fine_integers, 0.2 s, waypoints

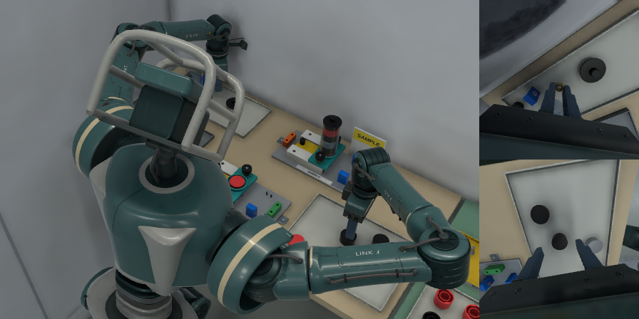R 414 -200 80, -1 0 -100, -96 -26 1, 63. L 559 440 44, 0 2 -100, -59 -80 -1, 15. Base. Camera -390 -606 1192, 49 49 -72, 71 -70 1
41384,-19961,8045,24880,-19025,-120,6307,55939,43958,4376,-29669,9782,141,1481,0,0,0

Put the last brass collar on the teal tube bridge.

41382,-19963,8047,24881,-19025,-117,6307,53978,41588,5543,-26580,16490,180,887,3,-6,-2
